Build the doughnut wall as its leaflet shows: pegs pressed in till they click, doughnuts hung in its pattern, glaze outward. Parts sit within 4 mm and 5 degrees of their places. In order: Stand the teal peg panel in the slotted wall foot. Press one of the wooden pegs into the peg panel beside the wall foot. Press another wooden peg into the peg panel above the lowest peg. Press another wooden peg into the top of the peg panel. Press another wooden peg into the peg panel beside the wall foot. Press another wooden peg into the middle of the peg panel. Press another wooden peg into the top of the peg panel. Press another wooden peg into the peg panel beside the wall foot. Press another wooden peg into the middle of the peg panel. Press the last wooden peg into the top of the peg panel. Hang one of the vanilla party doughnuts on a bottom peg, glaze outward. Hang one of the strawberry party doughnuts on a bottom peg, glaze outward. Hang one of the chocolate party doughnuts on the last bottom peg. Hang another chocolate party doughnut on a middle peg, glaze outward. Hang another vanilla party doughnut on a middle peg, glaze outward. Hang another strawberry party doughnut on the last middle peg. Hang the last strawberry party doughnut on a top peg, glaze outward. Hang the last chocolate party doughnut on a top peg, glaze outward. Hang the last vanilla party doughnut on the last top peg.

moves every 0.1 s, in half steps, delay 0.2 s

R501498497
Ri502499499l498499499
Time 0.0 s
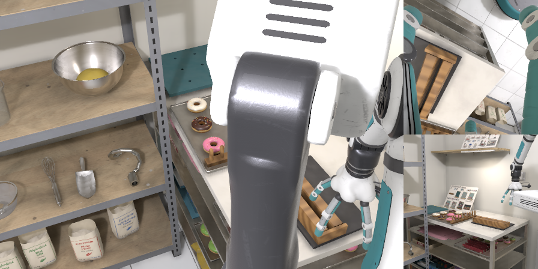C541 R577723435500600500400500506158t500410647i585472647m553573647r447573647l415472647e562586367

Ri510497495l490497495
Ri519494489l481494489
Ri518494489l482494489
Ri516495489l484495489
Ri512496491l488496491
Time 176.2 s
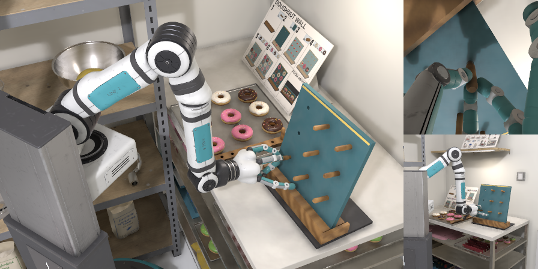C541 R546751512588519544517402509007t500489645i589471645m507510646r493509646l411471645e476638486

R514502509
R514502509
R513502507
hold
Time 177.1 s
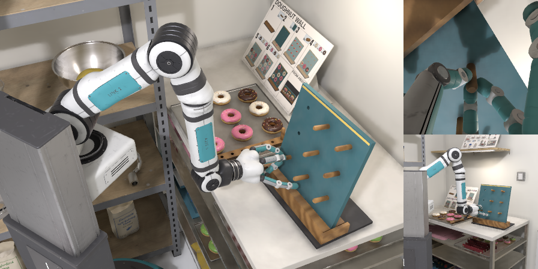C541 R548752512588519544517402509007t500489645i589471645m507510646r493509646l411471645e477639487

R501500502t500500501m500499500r500499500
R500500500t500499500m500501500r500501500
R500498500
R498498501t500500499m500500499r500500499
R493498499t500499499i502500499m500500499r499501499l498500499
R480494492t500495499i503499499m503504499r497504499l497499499
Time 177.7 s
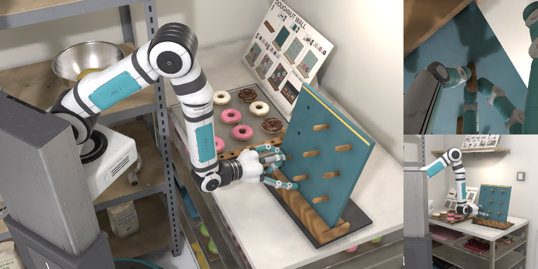C541 R548752512588519544517402509011t500487646i589471645m508512647r492511647l411471645e477639487

R466490484499500503500t500490500i513496493m506508500r494509500l488496494
R452484482498502510500t500488501i516495491m507510501r492511500l487496492
R446480488498502517500i515495490m505507501r494508501l487496491
R464484513497502524500i511496491r497504501l489496492
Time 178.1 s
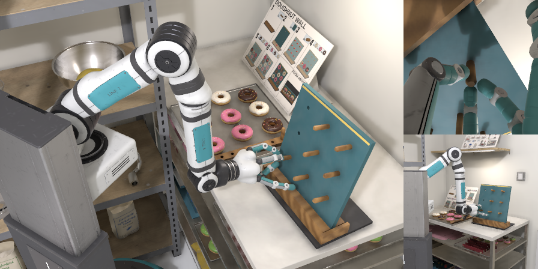C541 R544751511587520544518402509020t500482645i594470643m511515645r489514646l406470643e476638485

R487492539496502531500i505498496l491497493
R503496562499504537500i507498494l493498494
R511498567500506538500
R512498569499510537500i503499497l498499498
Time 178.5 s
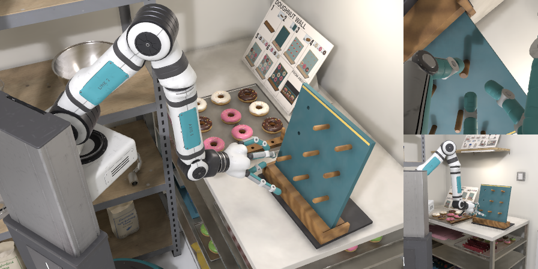C541 R537749513583536542535407511038t500473647i607465634m515522646r484522647l391465633e465627489

R512496569501512536500
R511496567501514536500
R512498561501518536500i502499498
R512498557502520533500
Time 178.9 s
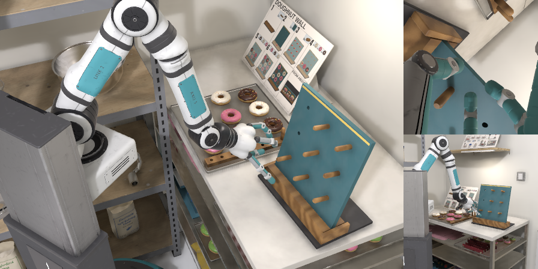C541 R540749528573557537559420506038t500473647i611464631m516522646r484522647l387463629e456619501

R513498554503522530500
R514498547502524529500i501500499
R514500543502524529500
R515500537501526527500
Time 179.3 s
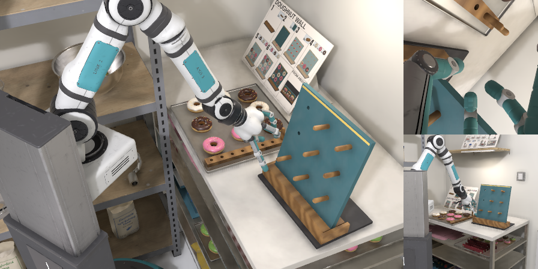C541 R542750540562573528577436495038t500473647i613463629m516522646r484522647l387463629e452617508

R518498534500528525500
R516500530502528524500
R517500527502528524500
R516498526502530524500
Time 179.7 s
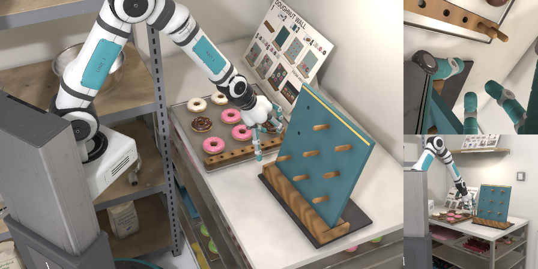C541 R546750548551584518586453478038t500473647i611464631m516522646r484522647l387463629e453619514

R517498523502530521500
R518498520502530521500
R519498519501530522500
R519498519501530522500
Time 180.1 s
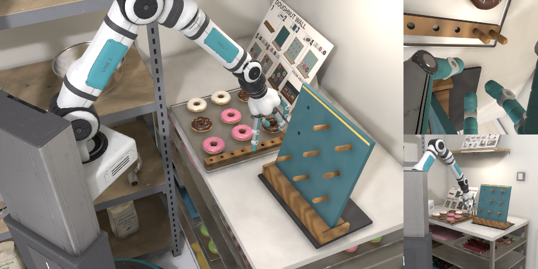C541 R549750554538592509586468459038t500473647i611464631m516522646r484522647l387463629e457623518

R518500517502530521500
R517500518502532521500
R517500518501532522500
R518500520500530521500
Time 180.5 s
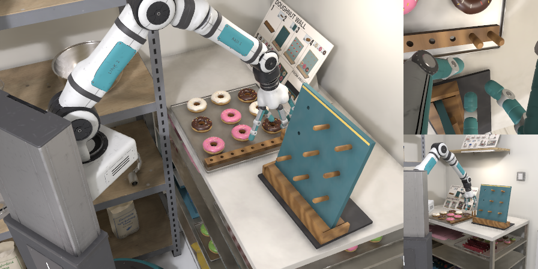C541 R553751558524597503578483440038t500473647i611464631m516522646r484522647l387463629e463629522

R518502520501528520500
R515512519500526518500
R511524517501522515500
R507534512501514511500
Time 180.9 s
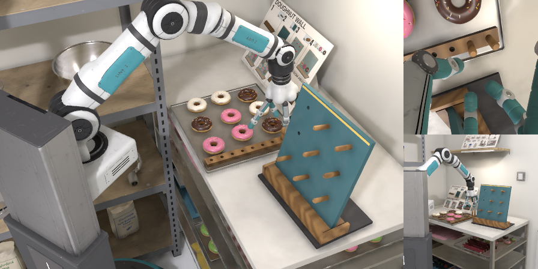C541 R557751562509600500564494423038t500473647i611464631m516522646r484522647l387463629e471638525

R503536505500506504500
R500524500
hold
hold
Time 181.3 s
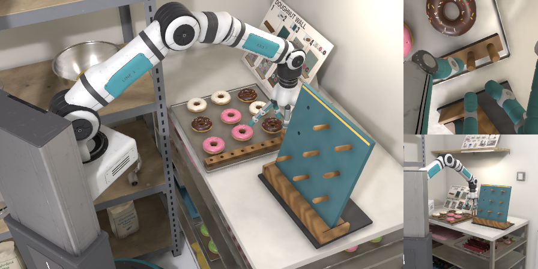C541 R559758565500600499555500417038t500473647i611464631m516522646r484522647l387463629e477647528

hold
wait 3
R496496497
hold
hold
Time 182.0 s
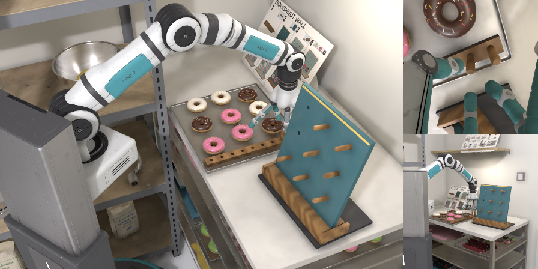C541 R559759565500600500555499417038t500473647i611464631m516522646r484522647l387463629e477648528

hold
R498512501501502502500t500503500m498497500r503497500
R498526501t500505500m498496500r503495500
R500534500t500505500m497496500r504495500
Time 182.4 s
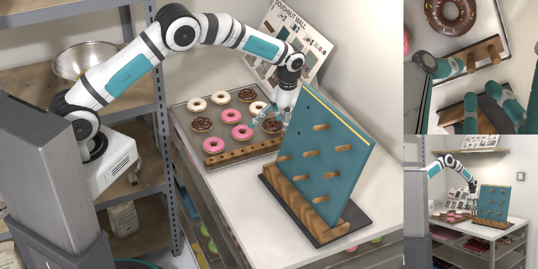C541 R559759565500600500555500417038t500473647i611464631m516522646r484522647l387463629e477647528

R499532498t500505500m497496500r504495500
R497524499t500505500m497496500r504495499
R497514499t500505500m497496500r504495499
R497506499t500505500m497496500r503495500
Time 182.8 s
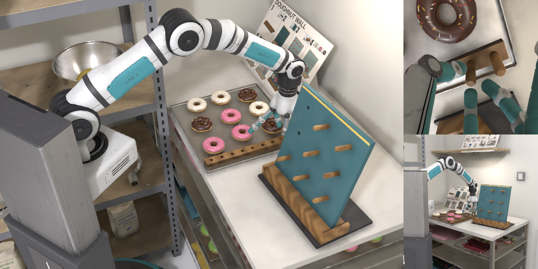C541 R559767565499600500554500416025t500479647i611464631m512517647r488516647l387463629e479651529

Rt500505500m497496500r503496500
Rt500505500m497496500r503496500
Rt500505500m497495500r503495500
Rt500500499m497495500r500499500
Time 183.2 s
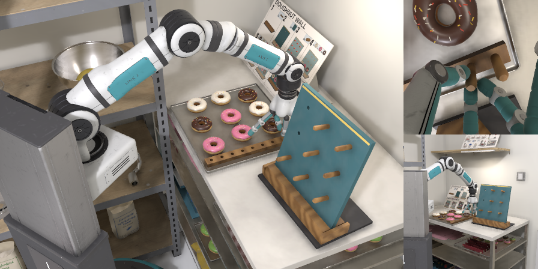C541 R559768565499600500554500416013t500486647i611464631m509513647r492511647l387463629e479653529

Rt500507496i501500499m496495496r504494496
R497494499t500520486i499500501m490486488r511485487l505502504
R497476499t500526483i495501504m487483485r514482485l506502505
R499452498t500524483i493502506l506502505
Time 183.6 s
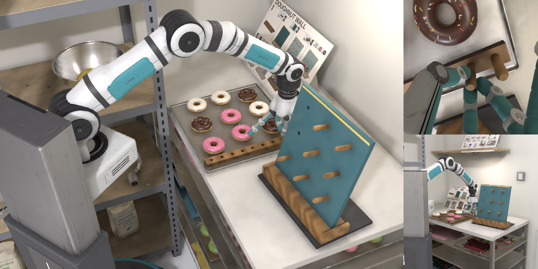C541 R559768565499600500554500416009t500487647i611464631m508510647r493509647l388463629e479652529

R498430496501496497500t500523484i493502506m488484487l506502505
R494422492500492496500i494502505l506502505
R486426482500486487500l506502504
R478442476499476480500i497501502l506502504
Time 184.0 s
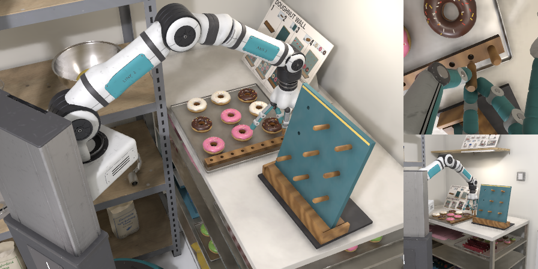C541 R559757565501600500556500417008t500488646i604466637m507510646r493509646l395466636e477648528

R472462474498472479500l506502504
R471478475498470479500l507502504
R471486475498470479500l507502504
R471486475498470479500l506502503
